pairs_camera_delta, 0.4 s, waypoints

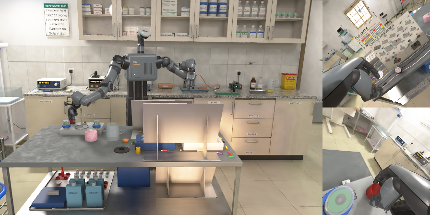R -669 93 2027, -2 97 24, -58 -20 79, 33, tips 16 22 124, 26 71 125, 6 71 125, -14 43 56. L 226 -153 2170, -1 97 23, -1 -23 97, 12, tips 17 -27 123, 25 -66 125, 6 -44 75, -13 -40 67. Base. Camera 656, 2 -97 -24

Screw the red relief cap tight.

R: position x=+0 y=-1 z=+0 rotation rx=+0.0 ry=-1.8 rz=-0.5 grip=+1 thumb thumb_x=+0 thumb_y=-1 thumb_z=+0 index index_x=+0 index_y=+1 index_z=+0 middle middle_x=+0 middle_y=+1 middle_z=+0 ring ring_x=+0 ring_y=+0 ring_z=+0 | L: position x=+0 y=+0 z=+0 grip=+1 thumb thumb_x=+0 thumb_y=+0 thumb_z=+0 index index_x=+0 index_y=+0 index_z=+0 middle middle_x=+0 middle_y=+0 middle_z=+0 ring ring_x=+0 ring_y=+0 ring_z=-1 | base forward=+0 left=+0 turn_left=+0.0
